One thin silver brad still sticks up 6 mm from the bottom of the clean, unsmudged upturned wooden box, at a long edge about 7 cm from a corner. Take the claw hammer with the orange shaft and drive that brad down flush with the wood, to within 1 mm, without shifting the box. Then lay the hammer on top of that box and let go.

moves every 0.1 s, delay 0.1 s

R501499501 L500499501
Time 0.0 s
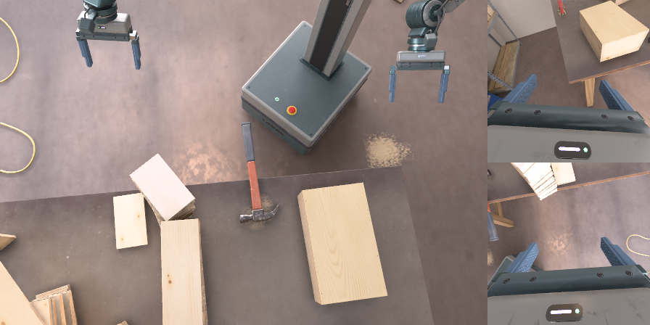C575 R418715369494589455400494501110e473708456 L617733356503551414405527512110e683690461

L497501498500499501500
L492505494500498502494
L482512486500497503500
L470519478501495504496
L459524471501493506500
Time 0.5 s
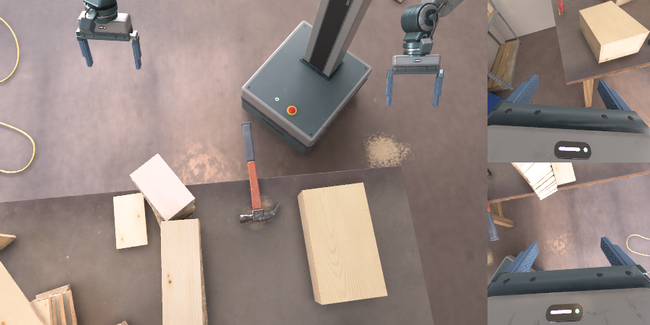C575 R419715369494589455400494501110e473708456 L613736353504552414404525510100e679694461

L452527467502493507496
L448528466503493507500
L446527466504493507495
R501498501 L445525466505493507500
L444524467505494507496
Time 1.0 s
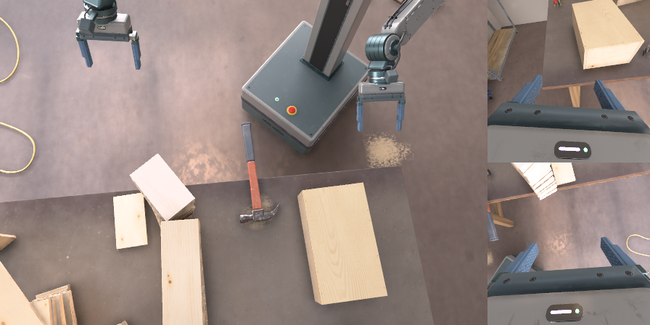C575 R418715369495589455400494501110e473708456 L593747339509555417401516500091e650715455

L443522468506494507500
L441521468506495507496
L440520469506495506500
L440519469507495506496
L440517471507495506500
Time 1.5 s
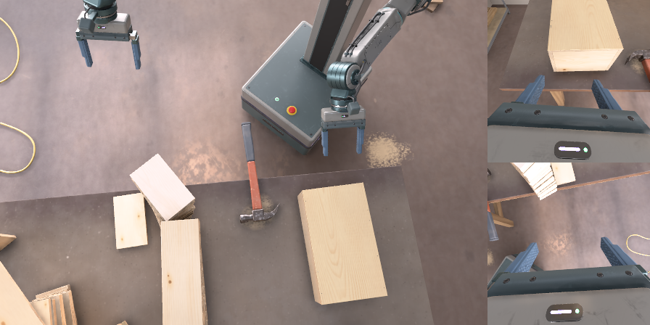C575 R418715369494589455400494501110e473708456 L571756326510562422401508493083e621726440

L439516472508495506496
L438514474507495506500
L437513475507495505500
L436511474506497504500
L437510472
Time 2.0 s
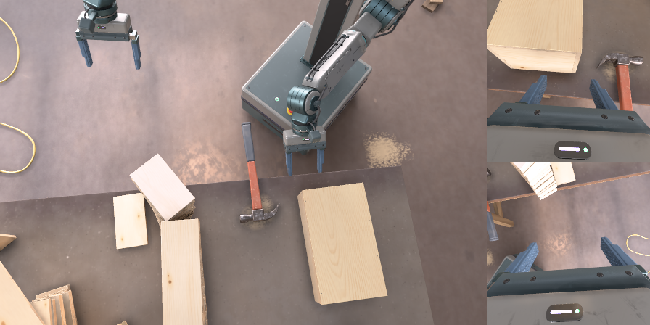C575 R418715369494589455400494501110e473708456 L543764312511570430401500485075e597727423

L439508470
L443506469501501500497
L452503473500502500500
L463501480
L478500488
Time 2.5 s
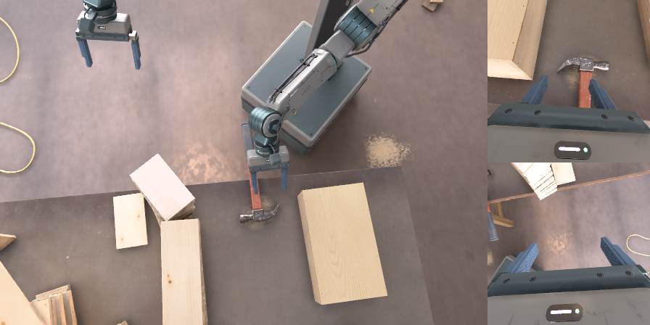C575 R418715369495589455400494501110e473708456 L519768299510572432401500486072e577720404

L490499494
hold
hold
hold
hold
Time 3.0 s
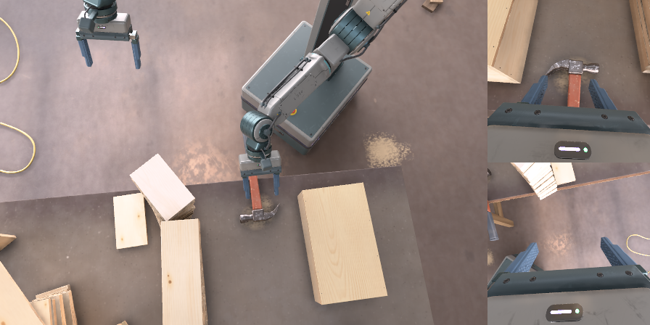C575 R418715369495589455400494501110e473708456 L515768297509572432401500486072e573717400

hold
hold
hold
L501498501
hold
L501497502
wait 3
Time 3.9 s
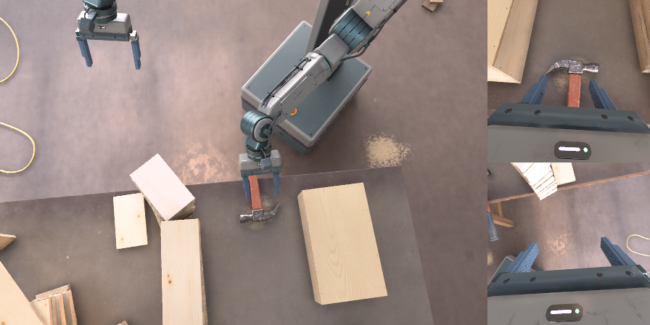C575 R418715369495589455400494501110e473708456 L515768297509572432401500486072e573717400

hold
L498507501
L494517503500501500493
L490530506
L489536508500501500488
L492531508
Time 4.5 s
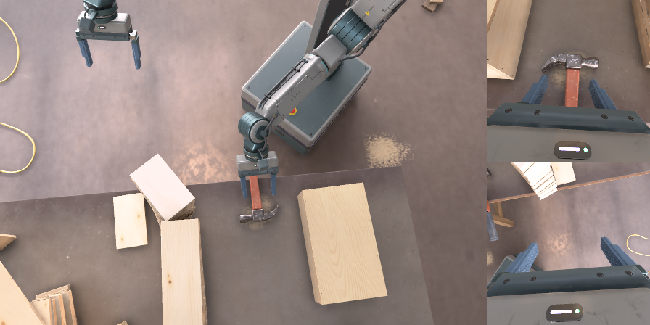C575 R418715369495589455400494501110e473708456 L513774298509572431401500487068e572717399

L496521506500500500460
L499509504500500500460
L501502502500500500461
hold
hold
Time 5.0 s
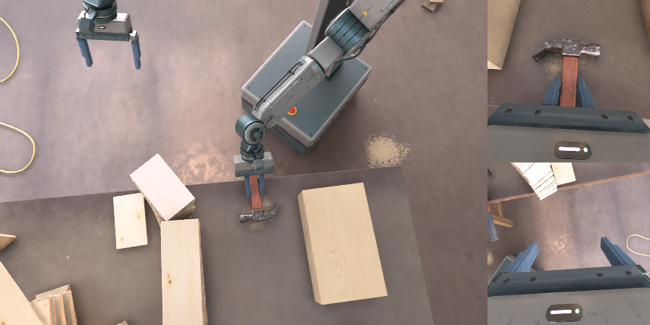C575 R418715369495589455400494501110e473708456 L511781300509572431401500487027e569715397

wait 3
L502496501
L502491500
L505480497500501498500
L508468491499501496500
L514456484499502494500
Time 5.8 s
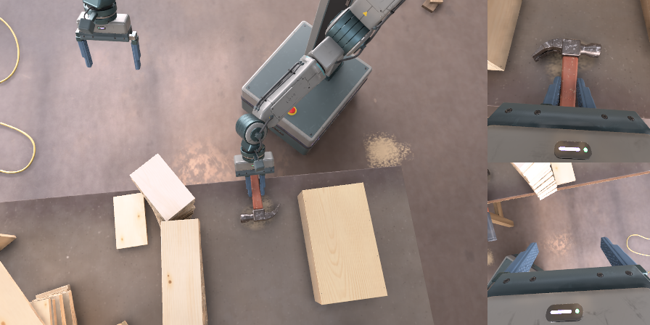C575 R418715369495589455400494501110e473708456 L511779299509573432401501488027e570716398

L520449481499503492500
L521452480499503491500
L519461483499503491500
L512476489
L507486494
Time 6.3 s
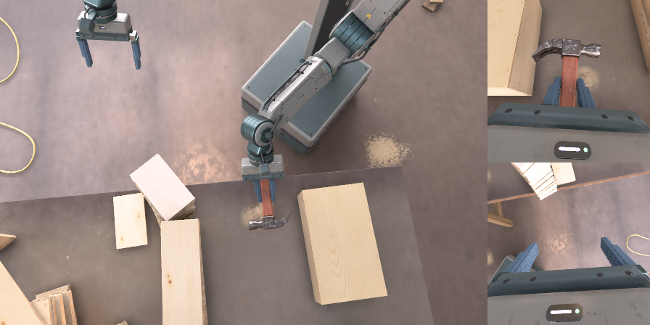C575 R418715369495589455400494501110e473708456 L519762292515571432401513492027e573717397

L503494499
hold
hold
L510486498499502495500
L519475494499504490500
L529467492499506485500
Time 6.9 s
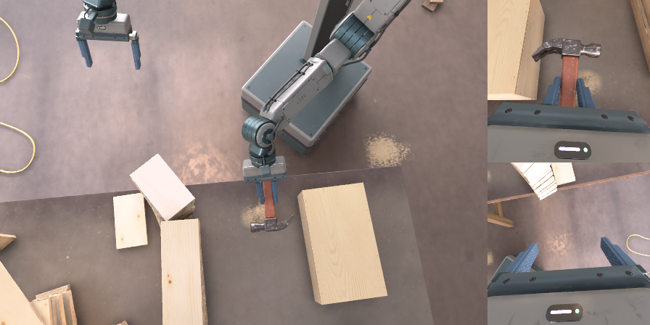C575 R418715369495589455400494501110e473708456 L520760291516571431401515493027e573717396

L535466494499507482500
L539470497499507480500
L541474499498507479500
L543479500497507478500
L543483500496508478500
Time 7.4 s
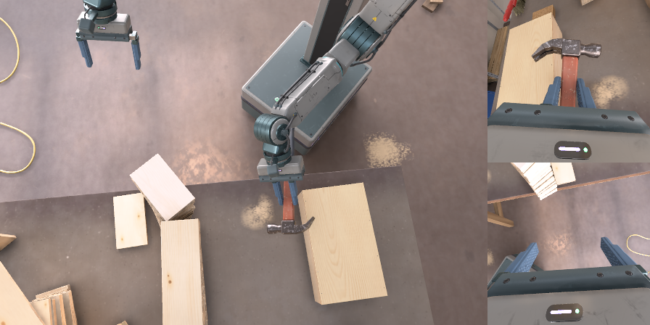C575 R418715369495589455400494501110e473708456 L534748289526566429408539502027e579719396

L545486500495508478500
L546488499494508479500
L547489499492508480500
L547490499491508481500
L548492500490508481500
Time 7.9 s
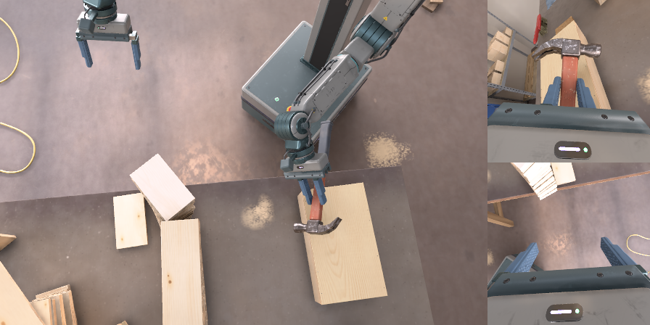C575 R418715369495589455400494501110e473708456 L552743288535551422425566509027e590724401

L547493500489508481500
L546494501489509482500
L544494502489510482500
L542495504489512483500
L540495505490512483500
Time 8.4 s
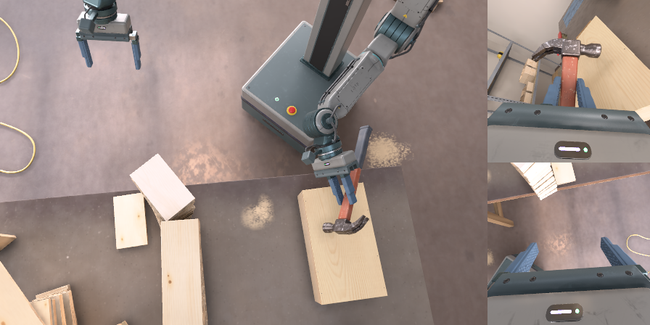C575 R418715369495589455400494501110e473708456 L571742288536530412446584507027e608727408

L537496506491513483500
L534495507491513483500
L532495508492514483500
L530494510493514484500
L529494511494515484500
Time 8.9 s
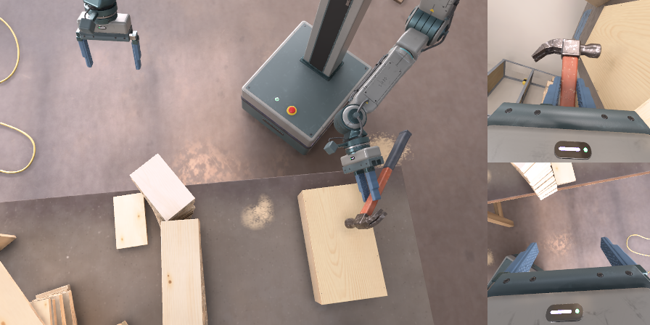C575 R419715369495589455400494501110e473708456 L586741290523511403470595504027e631727414

L528496512494515484500
L526499513495515485500
L524502513496514487500
L520505511497512490500
L516507508497510492500
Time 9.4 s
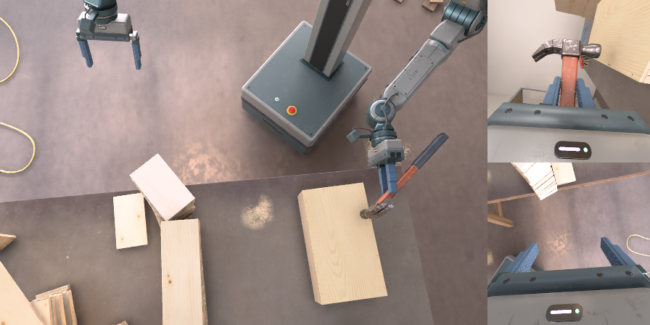C575 R419715369495589455400494501110e473708456 L597741295502502400492600502027e654720417

L511509506
L506508504498503497500
L502506503499501499500
L500503502
hold
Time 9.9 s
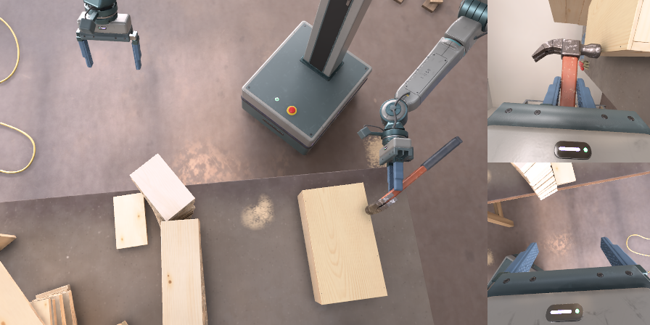C575 R419715369494589455400494501110e473708456 L602744297493500400500600500027e661717418

hold
L500501500
hold
hold
L499476502499500500500
L498452503497501500500
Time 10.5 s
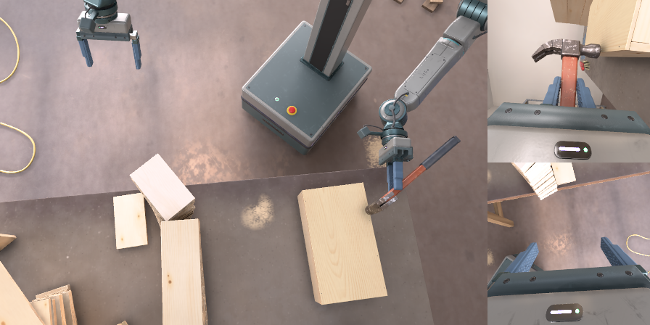C575 R419715369495589455400494501110e473708456 L602745297493498400499600498027e660717418

L498434504495501501500
L500445505494501502500
L500513502500500500500
L499582499506499498500
L499556499505499498500
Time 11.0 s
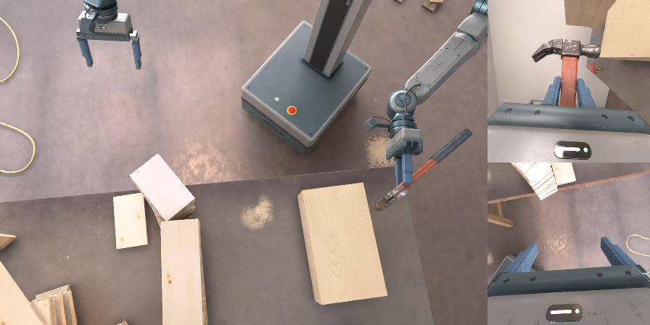C575 R419715369494589455400494501110e473708456 L602733297492496400499600496027e667713416

L499466502497500501500
L499451503498501500500
L499516501501500500500
L500554502504500499500
L500496503499500500500
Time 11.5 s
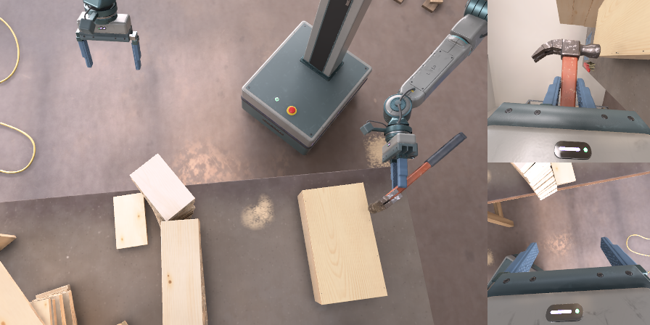C575 R419715369495589455400494501110e473708456 L601736297492498400499600498027e664715417

L499438504495501502500
L499484501500500499500
L499552500504500499500
L500528501501500499500
L500449504494501501500
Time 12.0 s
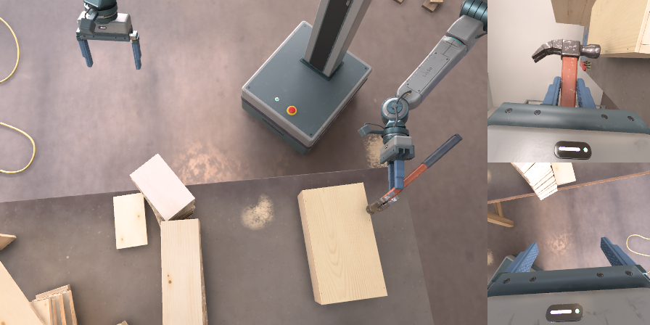C575 R419715369494589455400494501110e473708456 L602745297493500400500600500028e662716418

L500460503498500499500
L499533500503500499500
L500550501504499499500
L500478503497500501500
L499429505495501502500
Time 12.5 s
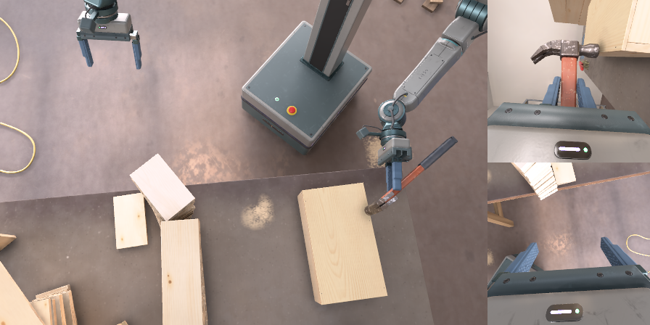C575 R419715369494589455400494501110e473708456 L601746297493498400499600498028e660718418

L500455503498501500500
L500510502502501499500
L500539501503500498500
L498537500502500499500
L498527501
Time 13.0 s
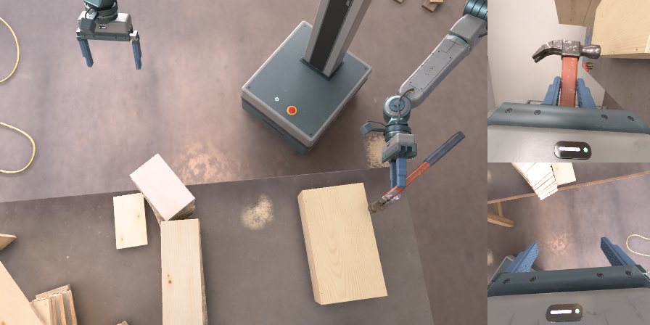C575 R419715369494589455400494501110e473708456 L601740297492498400500600498027e664716418

L499517501501500500500
hold
hold
hold
L501502501
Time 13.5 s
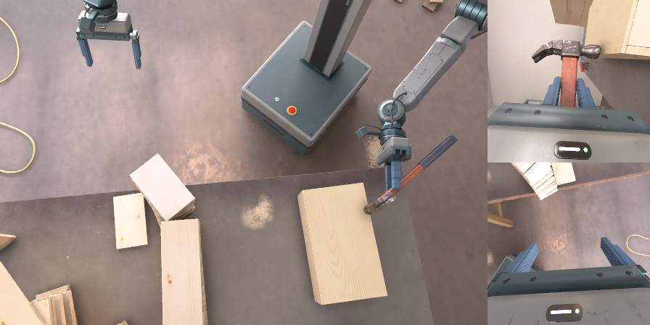C575 R419715369494589455400494501110e473708456 L601745297492498400498600498027e659718419

hold
L501499501
L501479502500500499500
L500456502498500499500
L500438503495500501500
L500443504494501502500
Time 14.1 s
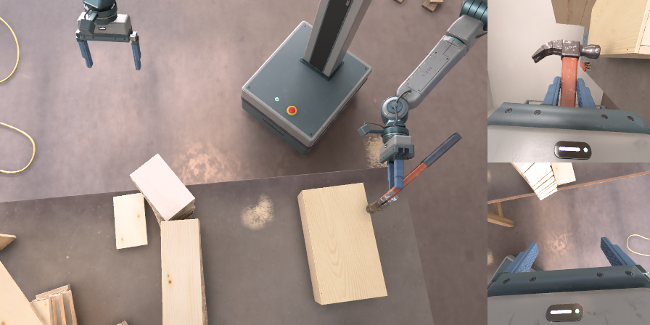C575 R419715369495589455400494501110e473708456 L601739297493499400500600499027e662716418

L500504502499500500500
L498577498506499498500
L498568498505499498500
L499483502498500501500
L500445505
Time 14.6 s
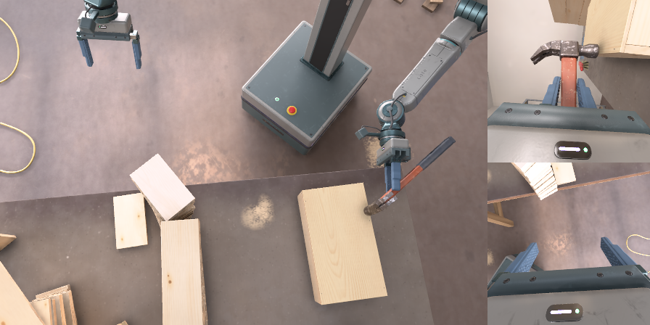C575 R419715369494589455400494501110e473708456 L601746297493498400499600498028e659718418

L500498501502500499500
L500559500506500497500
L500520502502500499500
L499442504495501501500
L500465502500500499500
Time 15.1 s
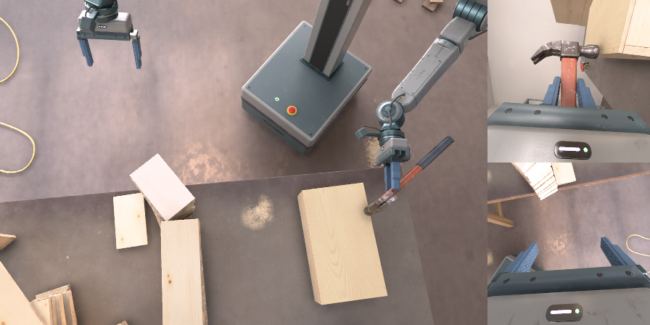C575 R419715369494589455400494501110e473708456 L601745297493498400499600498027e658718419

L499538499503500499500
L501553501
L500481503497500500500
L500440505497501500500
L499491500502501498500
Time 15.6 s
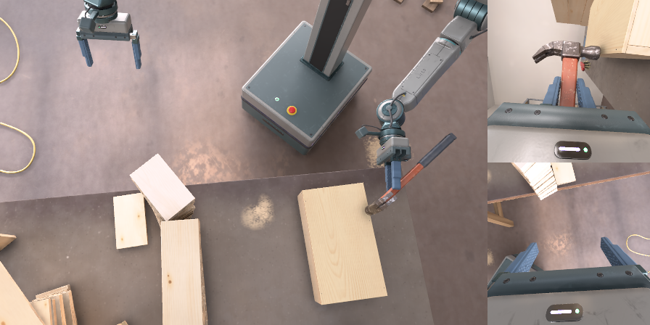C575 R419715369495589455400494501110e473708456 L601742297493496400499600496027e659718419

L499559499507500498500
L500531501503500499500
L500448504495501502500
L500454503499501499500
L499524499505500497500
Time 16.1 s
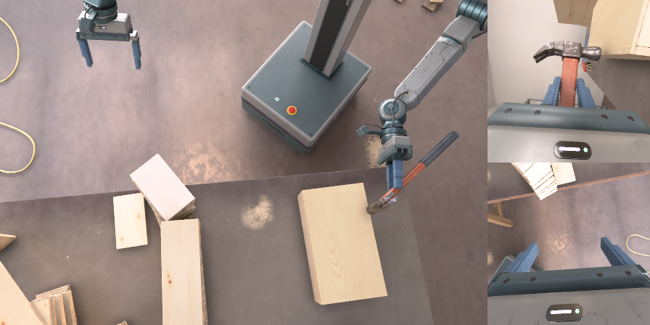C575 R419715369495589455400494501110e473708456 L601743297493496400498600497027e660717419

L500561501
L500499503500500500500
L500437505495501501500
L500477501499501499500
L499552498505500498500
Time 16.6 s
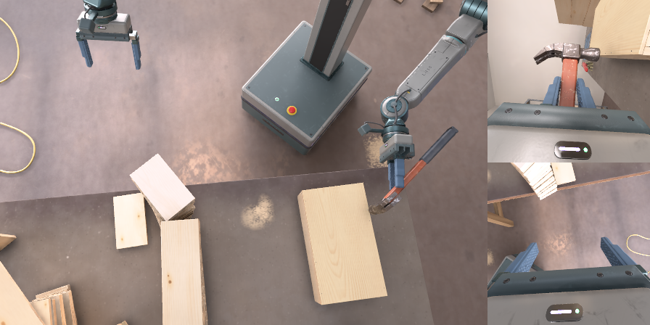C575 R418715369495589455400494501110e473708456 L601736297493496400499600497027e662716418

L500544500504499499500
L499462503496500501500
L500427506495501500500
L500460504499501499500
L501512503502500499500
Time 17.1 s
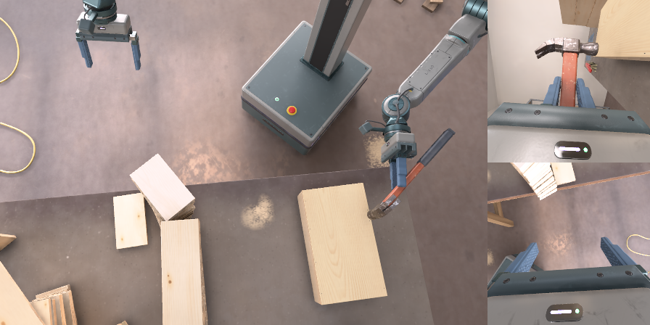C575 R418715369495589455400494501110e473708456 L601736297493496400499600496026e663716418

L500538501503500499500
R499499502 L498534500502500499500
L498524500
L499513501
hold
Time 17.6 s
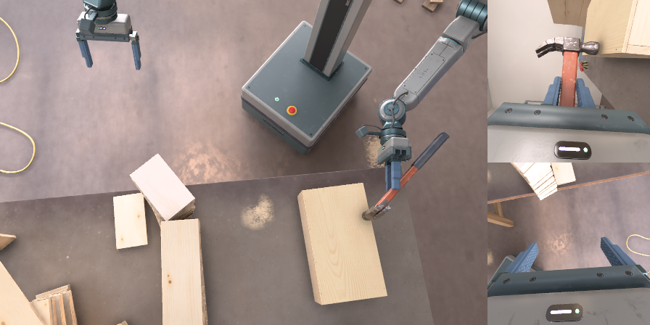C575 R418715369495589455400494501110e473708456 L601746297493500400500600500026e660717419

L501501502
L501500502501500500500
hold
hold
hold
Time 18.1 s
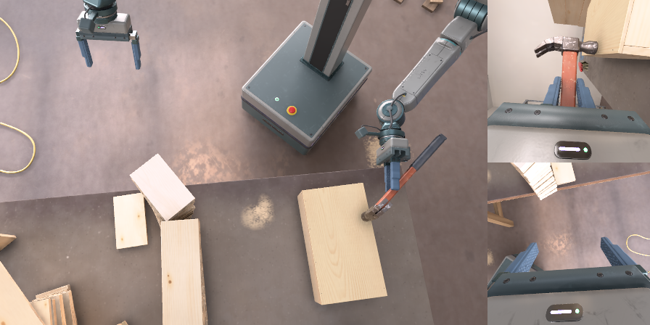C575 R418715369495589455400494501110e473708456 L601746297493499400499600499026e659718419

L504474511499500500500
L507450519497500500500
L507433520494501501500
L505445514
L501513504499500500500
L499582497506499498500
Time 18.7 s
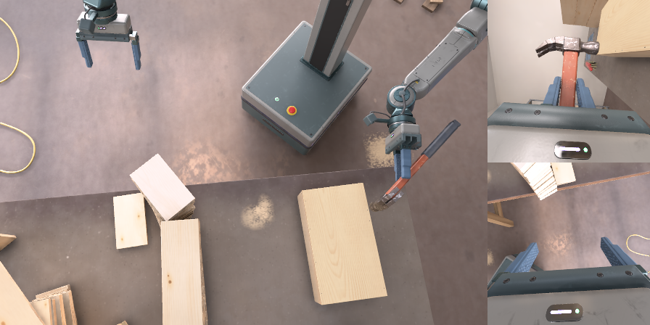C575 R419715369495589455400494501110e473708456 L603733302492497400499600497026e669712421

L498556498504499499500
L499467503497500501500
L500451505497500501500
L500515502502500499500
L501554503
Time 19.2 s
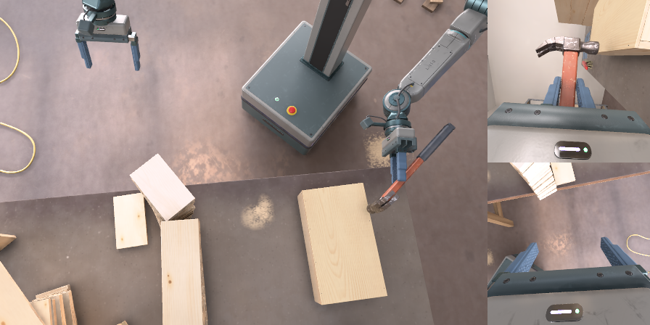C575 R418715369495589455400494501110e473707456 L603739302493498400500600498026e666714421

L501496504498500500500
L500431505494501502500
L500445504497501501500
L500496504499501501500
L501534503501500500500
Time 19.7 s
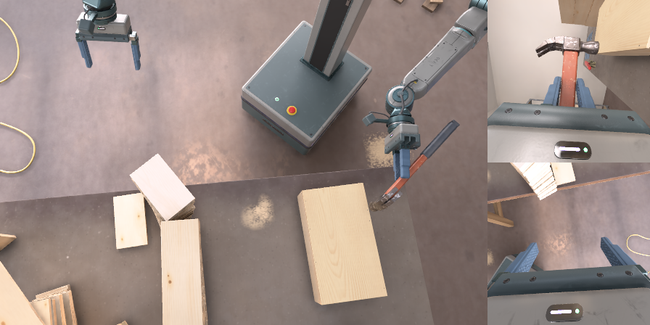C575 R418715369495589455400494501110e473708456 L603734302493498400500600498026e668713421

L499538501502500499500
L498527500
L499517501501500500500
L500508501
hold
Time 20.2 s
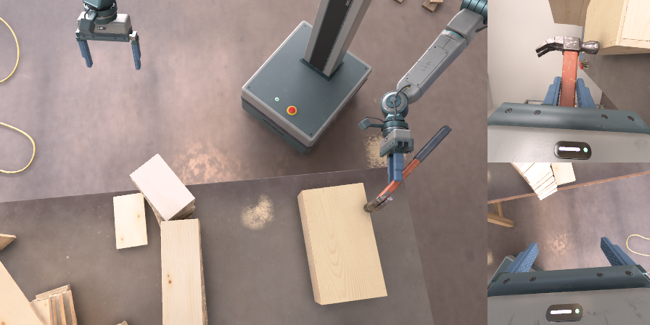C575 R418715369495589455400494501110e473708456 L603745303492500400500600500026e663716423

hold
hold
hold
L501492500501499500500
L501485499501498500500
L500478494502496503500
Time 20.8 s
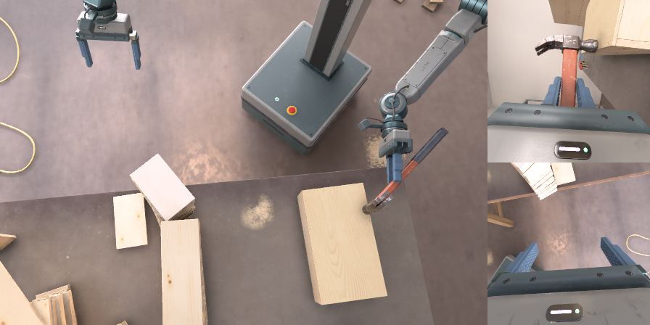C575 R418715369495589455400494501110e473708456 L603746303492500400499600500026e662716423

L499476489503494507500
L497480483503491512500
L496487479505489516500
L495493476506487518500
L494497476507487519500
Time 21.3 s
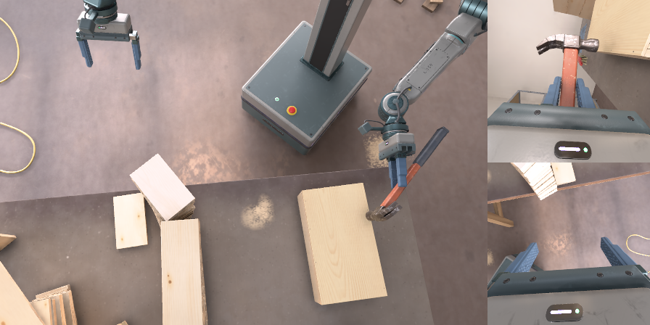C575 R419715369494589455400494501110e473708456 L602740297502506400489599505026e660717418

L493498477507487519500
L491499478507487519500
L488498479508487519500
L485498479508488519500
L482498479508488519500
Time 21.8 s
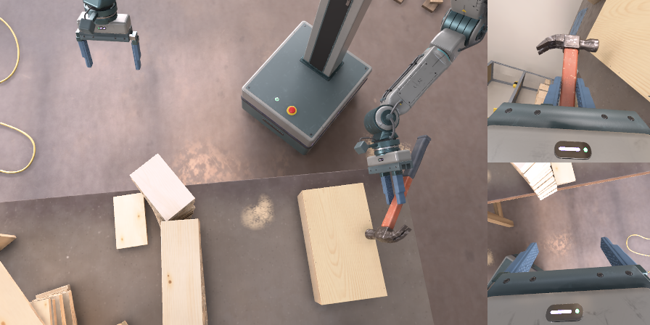C575 R419715369494589455400494501110e473708456 L600740287518521404461591512026e649721408

L480498479507488519500
L479499480507489520500
L478499480507489520500
L479500481506490521500
L479500481506489521500
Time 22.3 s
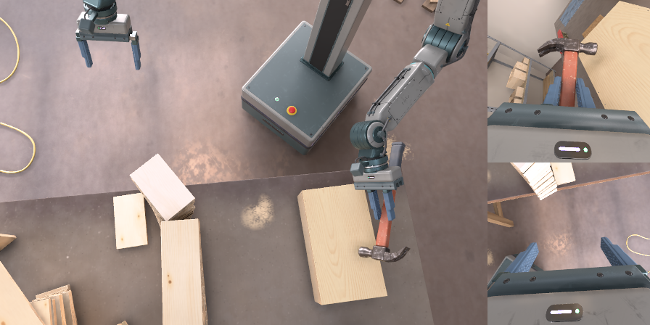C575 R418715369494589455400494501110e473708456 L592741278525537410437577514026e636723396

L479500481504490522500
L479501481503490521500
L480502482502490522500
L480504482502490522500
L481505482501490522500
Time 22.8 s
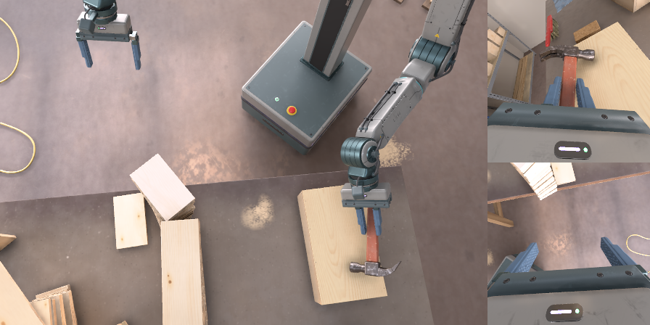C575 R418715369494589455400494501110e473708456 L584743269524552418415552508026e625722385

L481507482501490522500
L482509483500490522500
L482512484500491522500
L484517485501492520500
L486519486501493518500
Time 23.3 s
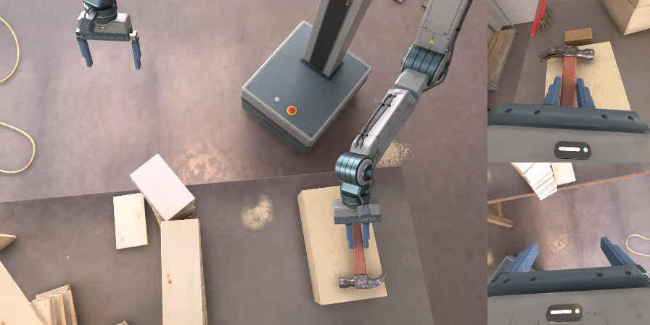C575 R418715369494589455400494501110e473708456 L576747261518561422403522495026e618719377

L490518490501494514500
L493515495501496509500
L497509498
L499507501501499502500
L499507501
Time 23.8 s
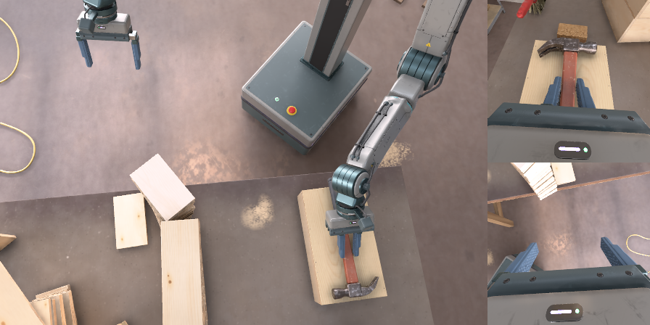C575 R418715369495589455400494501110e473708456 L571754256511564424401501486026e615717373

hold
R500500498
hold
hold
hold
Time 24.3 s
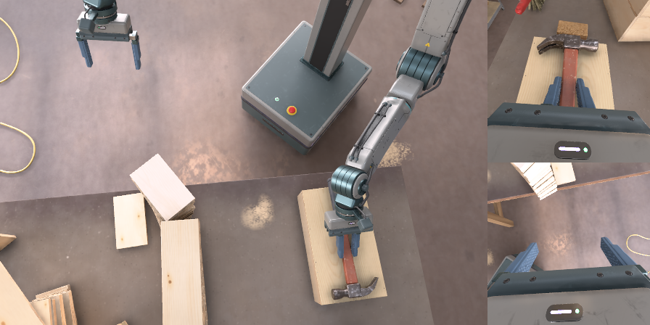C575 R418715369495589455400494501110e473708456 L571756256511565424401499485026e614717373

L501497501499500500500
hold
hold
L500497501
L500497501500500500534
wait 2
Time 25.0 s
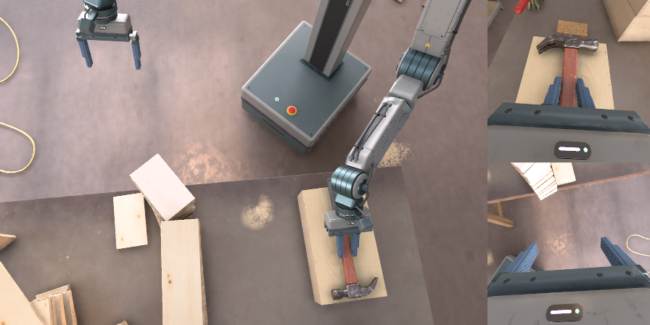C575 R419715369495589455400494501110e473708456 L571756256510565424401499486026e615717374

L501498501
hold
hold
hold
L500494503
L500486506501500499500
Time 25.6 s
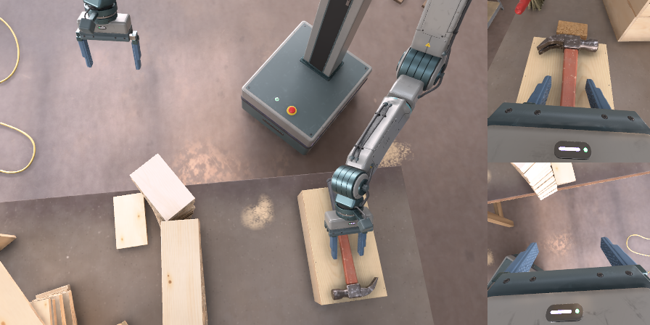C575 R419715369495589455400494501110e473708456 L571755256510565424401499486060e615717373

L499473512
L498460518
L498450525
L497444530
L497450530
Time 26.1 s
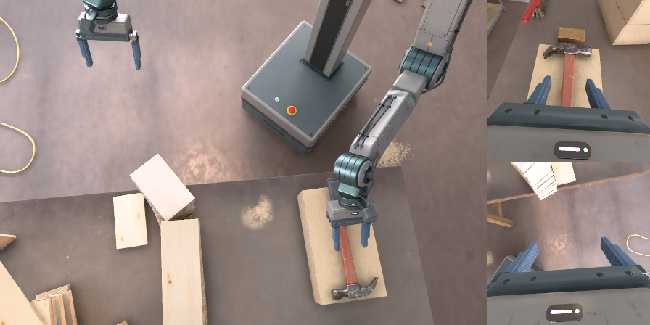C575 R419715369495589455400494501110e473708456 L570742262511565425401500486060e617718375

L497459526
L498473517
hold
hold
L501498501
